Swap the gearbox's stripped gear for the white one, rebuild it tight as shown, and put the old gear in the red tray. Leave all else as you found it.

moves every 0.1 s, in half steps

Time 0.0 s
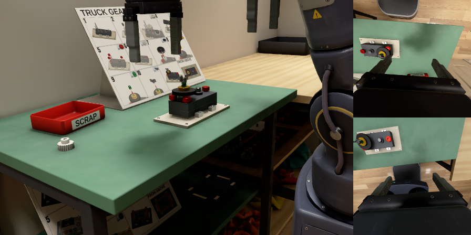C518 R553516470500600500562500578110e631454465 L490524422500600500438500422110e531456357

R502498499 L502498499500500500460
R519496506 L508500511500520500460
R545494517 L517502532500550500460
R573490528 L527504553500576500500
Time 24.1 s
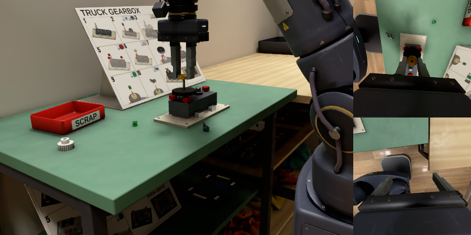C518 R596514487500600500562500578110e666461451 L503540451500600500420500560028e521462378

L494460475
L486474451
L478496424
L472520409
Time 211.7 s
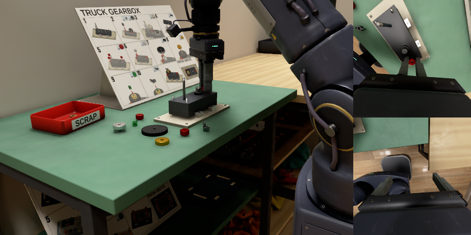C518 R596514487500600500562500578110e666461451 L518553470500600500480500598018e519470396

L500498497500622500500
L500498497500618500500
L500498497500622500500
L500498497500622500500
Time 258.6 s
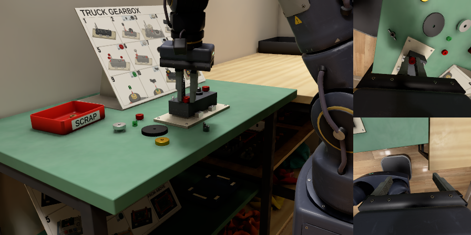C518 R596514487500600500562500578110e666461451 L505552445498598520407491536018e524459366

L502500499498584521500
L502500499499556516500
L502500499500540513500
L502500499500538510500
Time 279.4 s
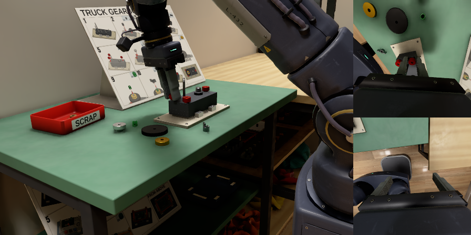C518 R596514487500600500562500578110e666461451 L497553451521598502440512579024e504474377

L502498499476390498500
L502498499476388498500
L502498499476388498500
L502498499476388498500
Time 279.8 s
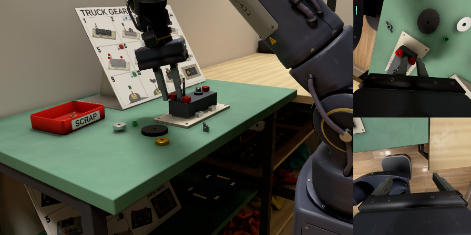C518 R596514487500600500562500578110e666461451 L497553451521598501403521509024e509471379

L502498499476388498500
L499498498477390499500
L499498498477388499500
L502500499478388497500
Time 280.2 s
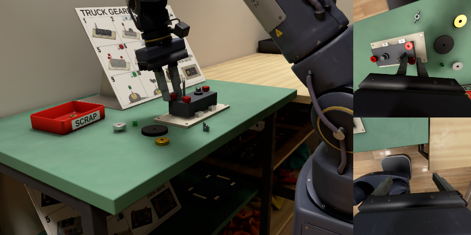C518 R596514487500600500562500578110e666461451 L497552451521598502428516432024e514468382

L502500499478388497500
L500498497476390498500
L502498499476388498500e517492512
L502498499477390499500
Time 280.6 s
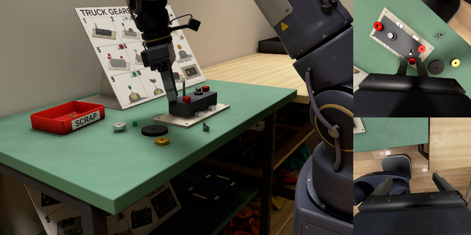C518 R596514487500600500562500578110e666461451 L497553451521598502501502400024e519466385

L500500497477392499500
L500498497476390498500
L502500499478388497500
L502498499478388497500
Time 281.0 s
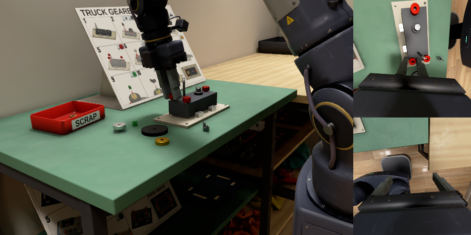C518 R596514487500600500562500578110e666461451 L497553451521598502573486433024e523464389

L502498499476388498500
L500498497477392499500
L502500499479398498500
L502500499487434500500
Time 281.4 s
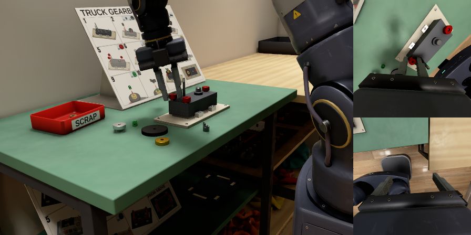C518 R596514487500600500562500578110e666461451 L497553451521598502598479503024e528463393

L499500498494474499500
L500498497
L500498497500500500500
L502498499
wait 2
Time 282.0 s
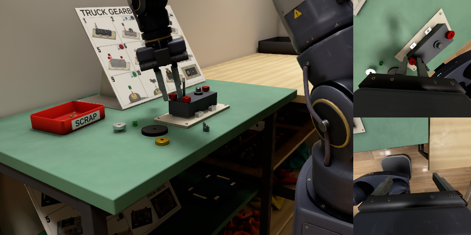C518 R596514487500600500562500578110e666461451 L497553451521598502598479508024e529463393

hold
L500498497501504502490
L500498497503510500500
L502498499504520499500
L500500497507532500500
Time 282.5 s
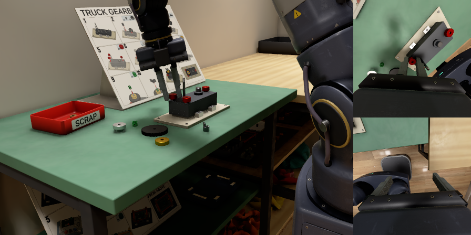C518 R596514487500600500562500578110e666461451 L497552451521598502598479500019e529463393

L502500499514564502500
L502500499521594502500
L502500499523608501492
L500500497523608501500
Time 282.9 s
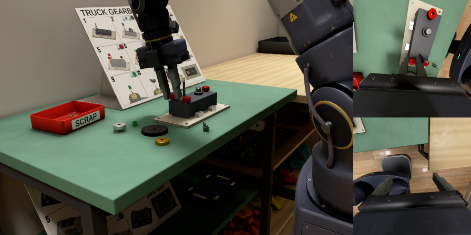C518 R596514487500600500562500578110e666461451 L497552451520598502580485442019e525463390

L500500497524610502500
L502500499524610502504
L502498499521612502500
L502498499521610502500
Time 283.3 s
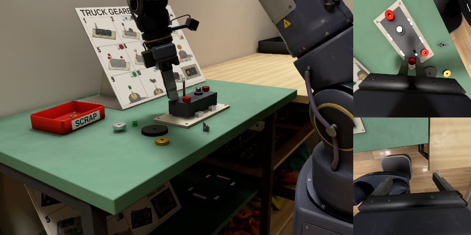C518 R596514487500600500562500578110e666461451 L497553451521598501513499401018e520465386

L502498499524610502500
L502500499526610501500
L502500499526612501500
L502500499526612501500
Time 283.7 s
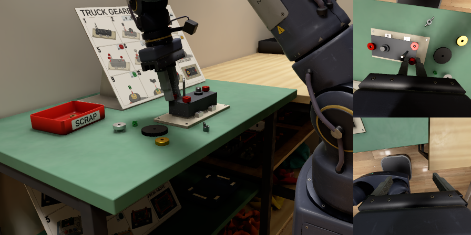C518 R596514487500600500562500578110e666461451 L497553451520598501446512417019e515467384

L502498499527612500500
L502498499526608498500
L502498499524608499500
L502498499526612501500
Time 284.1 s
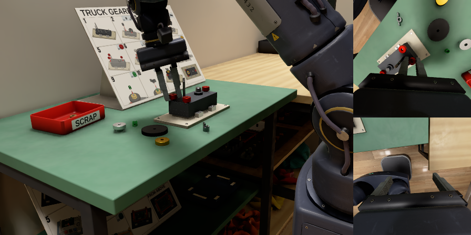C518 R596514487500600500562500578110e666461451 L497553451520598501402520495019e511469380

L502498499526612501500e471520484
L502500499523612501500
L502500499523608501500
L502500499523610501500
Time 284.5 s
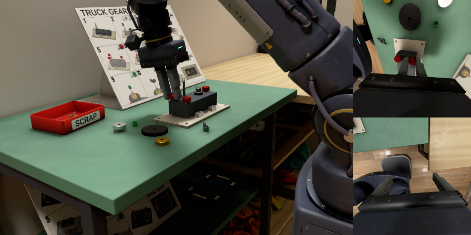C518 R596514487500600500562500578110e666461451 L497553451521598501430514570019e505473377

L500500497524612502500
L500500497524610502500
L500500497524610502500
L502498499524612502500
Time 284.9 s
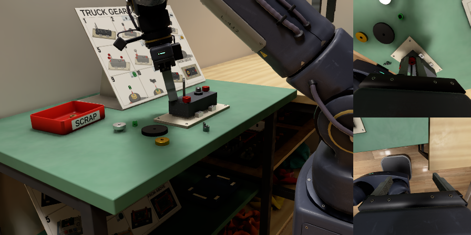C518 R596514487500600500562500578110e666461451 L497553451521598501504498600018e501477375

L502498499524610502500
L502498499524602502500
L502498499517566500500
hold
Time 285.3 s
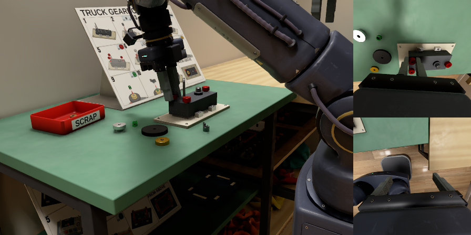C518 R596514487500600500562500578110e666461451 L497553451520598501565486574019e497481374

hold
hold
L500498497502496499510
L500498497499492498505
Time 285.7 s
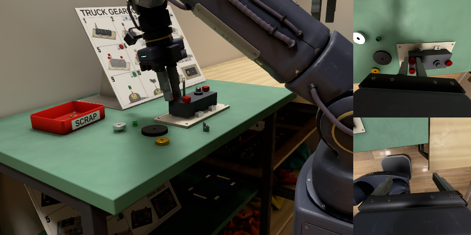C518 R596514487500600500562500578110e666461451 L497553451520598501565486574019e497481374

L499498498498482497500
L499498498494466499500
L502498499489436498500
L504498499480408497500e515486506
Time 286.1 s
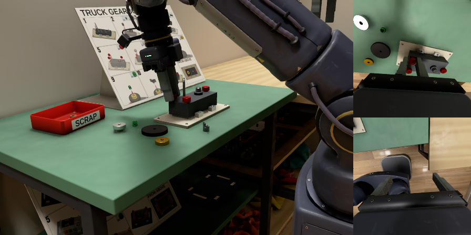C518 R596514487500600500562500578110e666461451 L497553450521598502536491593024e499479374

L502498499478392497500
L499498498476388498500
L502498499476388498500
L502500499477390499500
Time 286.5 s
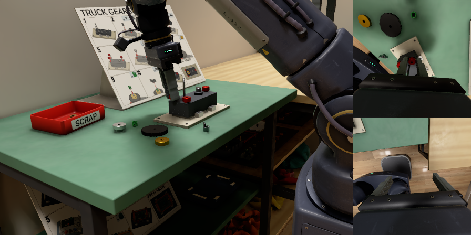C518 R596514487500600500562500578110e666461451 L497553451521598502457508590024e503475376

L502498499477392499500
L502498499476388498500
L502498499478390497500
L500498497478390497500
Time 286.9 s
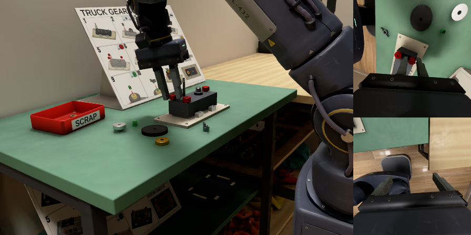C518 R596514487500600500562500578110e666461451 L497552450521598502406520528024e508471379

L500500497476390498500
L502500499476390498500
L502498499476390498500
L502498499476390498500
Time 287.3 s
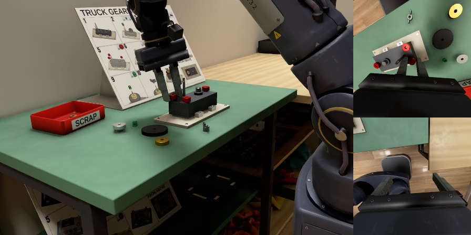C518 R596514487500600500562500578110e666461451 L497553450521598502417519448024e513468381

L500498500477392499500
L500498500477390499500
L500498497478388497500
L500500497478390497500
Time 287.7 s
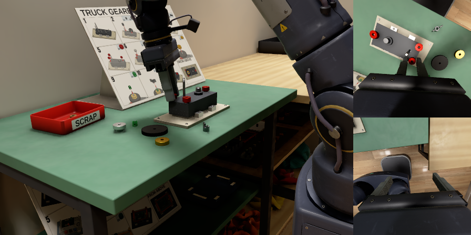C518 R596514487500600500562500578110e666461451 L497552451521598502481506402024e518466385

L502500499476390498500e517494512
L502498499477392499500
L500498497477390499500
L502498499478388497500
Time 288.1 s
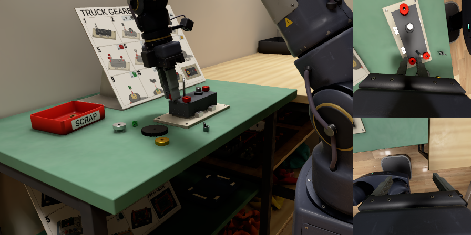C518 R596514487500600500562500578110e666461451 L497552451520598502557490419024e522464388

L502500499478390497500
L500498497476390498500
L502498499476390498500
L502500499479396498500
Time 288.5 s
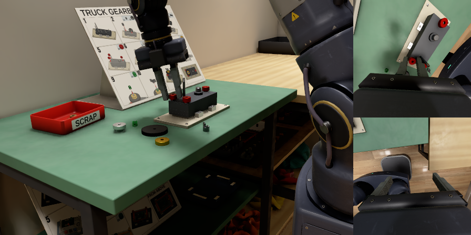C518 R596514487500600500562500578110e666461451 L497552451521598502597479487024e527463392

L502500499487434500500
hold
hold
hold
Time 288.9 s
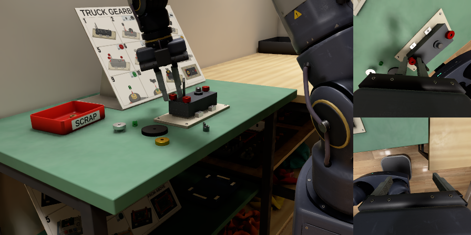C518 R596514487500600500562500578110e666461451 L497553451521598502598479508024e529463393

L500498497500504500490
L500498497501510502500
L499498498504520502500
L502498499507532500500
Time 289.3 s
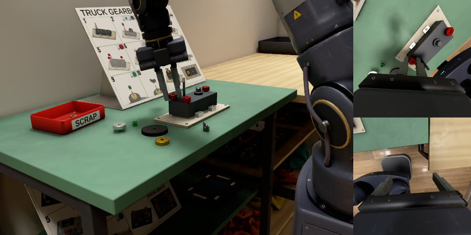C518 R596514487500600500562500578110e666461451 L497553451520598501598480497019e529463393

L502498499514564499500
L502500499520594500492
L502500499524606502500
L502500499524610502500
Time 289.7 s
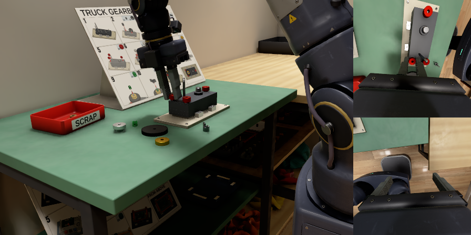C518 R596514487500600500562500578110e666461451 L497553451520598502574486434019e525464390

L502498499524612502500
L502498499523610501504
L502498499523612501500
L502500499523610501500
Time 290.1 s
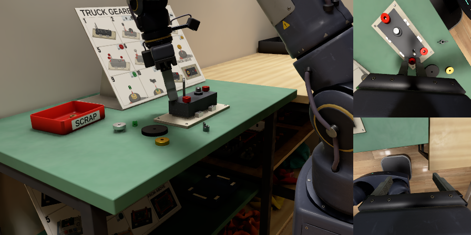C518 R596514487500600500562500578110e666461451 L497553451521598502503501400018e520465386

L502500499524610502500
L502500499524610502500
L502498499526610501500
L502498499527612500500
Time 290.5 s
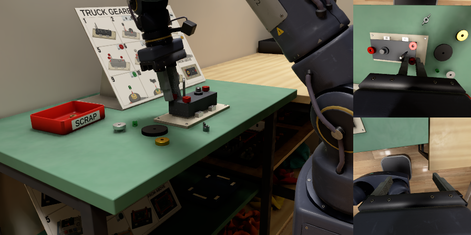C518 R596514487500600500562500578110e666461451 L497553451520598501430515430019e516467384

L502498499527612500500
L502498499526610501500
L500498497524610499500
L500498497524610499500
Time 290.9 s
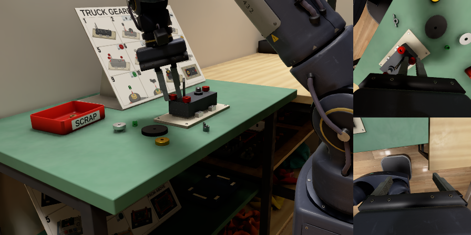C518 R596514487500600500562500578110e666461451 L497553451520598502402520506019e511469380

L500498497523612501500
L500498497523610501500e470520487
L500500497524612502500
L500500497524612502500
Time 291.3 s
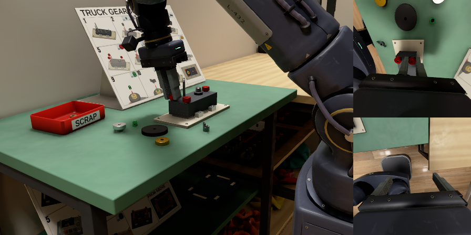C518 R596514487500600500562500578110e666461451 L497553451521598502437512577019e505473377

L500500497522612503500
L502500499522612503500
L502500499524610502500
L502498499523610501500
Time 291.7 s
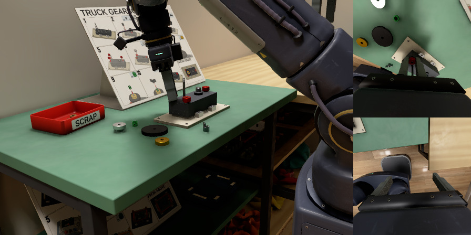C518 R596514487500600500562500578110e666461451 L497553451520598501514496599018e501477375

L500498497524610502500
L500498497526602501500
L502498499517566500500
L500500497507526500500
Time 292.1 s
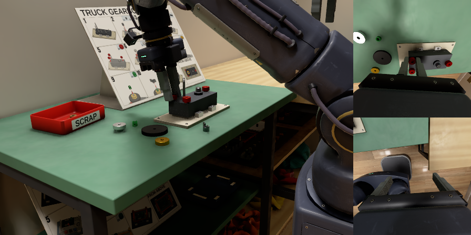C518 R596514487500600500562500578110e666461451 L497553451520598501566486573019e497481374

hold
hold
L500498497500496497510
L500498497500490497505
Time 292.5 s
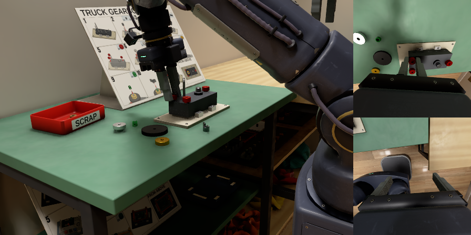C518 R596514487500600500562500578110e666461451 L497553451520598501566486574019e497481374

L500498497499480498500
L502498499494466499500
L503498500486436498500e508494507
L500498500480408497500
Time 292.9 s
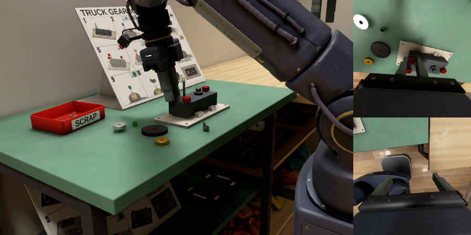C518 R596514487500600500562500578110e666461451 L497553451521598501535491593024e498480374

L500498500478394497500
L502498499477390499500
L502498499476386498500
L502498499476388498500
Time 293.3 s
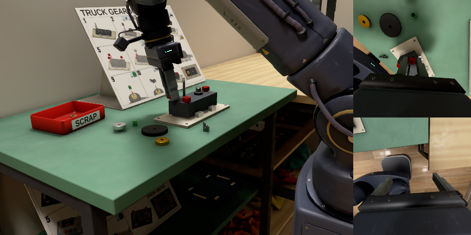C518 R596514487500600500562500578110e666461451 L497553451521598502457508590024e503475376

L502498499476390498500
L502498499476390498500
L500500497477390499500
L500498497477388499500
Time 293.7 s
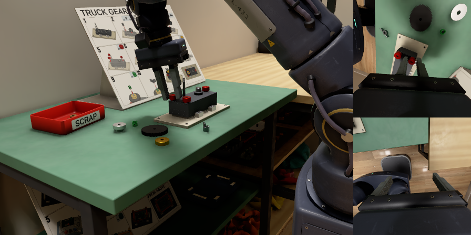C518 R596514487500600500562500578110e666461451 L497553451521598502406519530024e508471379

L502498499478390497500
L502498499478388497500
L500500500476388498500
L502498499476390498500
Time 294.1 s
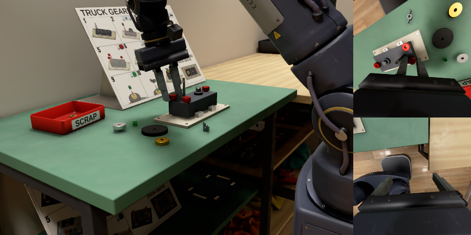C518 R596514487500600500562500578110e666461451 L497553451521598502416519449024e513468381

L500498497476390498500
L500498497476388498500
L502500499476388498500
L502500499477390499500
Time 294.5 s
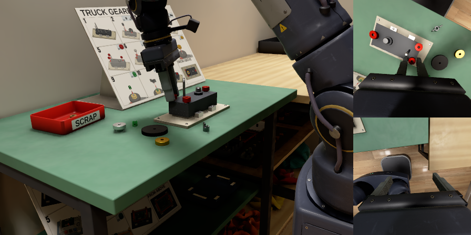C518 R596514487500600500562500578110e666461451 L497553451521598502481506402024e518466385

L502498499477390499500
L502498499479390498500
L500498497478388497500e517496512
L500500497476390498500
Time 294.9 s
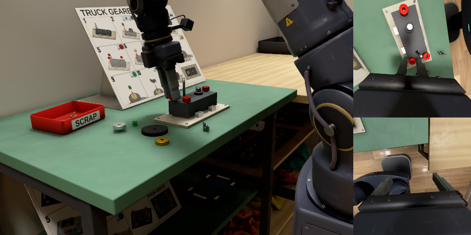C518 R596514487500600500562500578110e666461451 L497552451521598502557490418024e522464388

L500500497476390498500
L502498499476388498500
L502498499476386498500
L500498500479396498500
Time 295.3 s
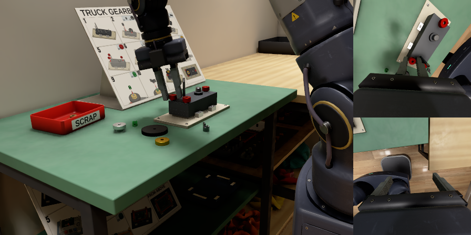C518 R596514487500600500562500578110e666461451 L497552451521598502597480488024e527463392

L502498499487436500500
L500498497496476501500
hold
hold
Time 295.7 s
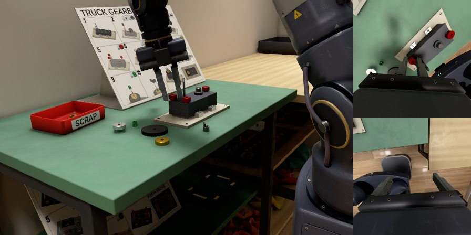C518 R596514487500600500562500578110e666461451 L497552451520598502598480508024e529463393

L502500499500504500486
L502500499502510499500
L500500497504520499500
L500498497508534501500
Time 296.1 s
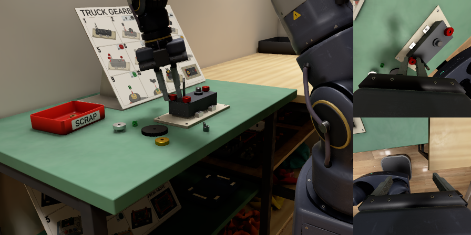C518 R596514487500600500562500578110e666461451 L497553451521598502598479497019e529463393

L500498497514566502500
L500498497521596502500
L500498497524614502500
L502498499526618501500
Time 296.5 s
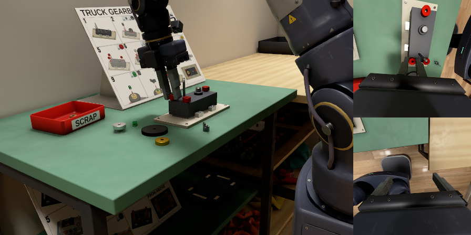C518 R596514487500600500562500578110e666461451 L497553451520598502572487432019e525464390

L502498499523614501500
L500498497524616502500
L500498497524616502500
L500500497524614502500
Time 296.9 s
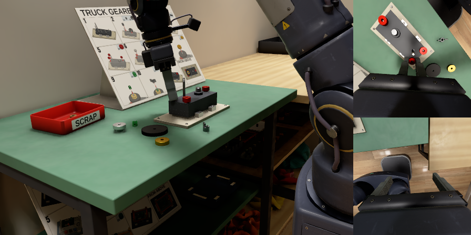C518 R596514487500600500562500578110e666461451 L497553451520598501496502400018e520465386

L500500497524616502500
L502498499526610501500
L502498499522586499500
L500500500517558500500
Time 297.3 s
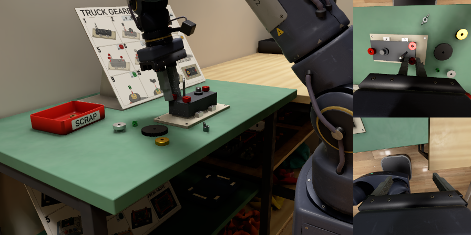C518 R596514487500600500562500578110e666461451 L497553451520598500433514427018e515467383

L500500500512540499500
L500500500512538499500
L502500499512538499500
L502500499512538499500
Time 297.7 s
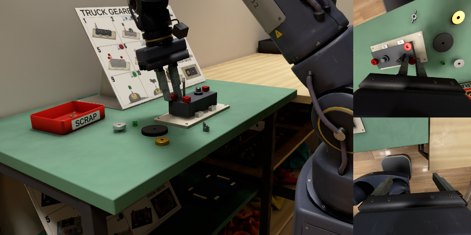C518 R596514487500600500562500578110e666461451 L497553451520598501415517450019e514468382

L502498499510540497500
L502498499510540497500
L502498499510538497500
L502498499510536497500
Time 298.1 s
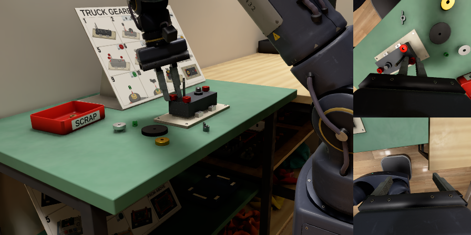C518 R596514487500600500562500578110e666461451 L497553451520598501405520477019e512469381

L502498499510538497500
L502498499512544499500
L502498499516570498500e476514488
L502500499522598499500
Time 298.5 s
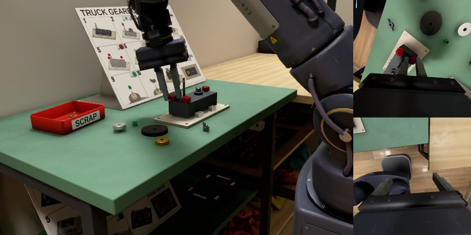C518 R596514487500600500562500578110e666461451 L497553451520598501404519521019e510470379

L502500499524614499500
L502500499524614499500
L502500499524616502500
L502500499524616502500
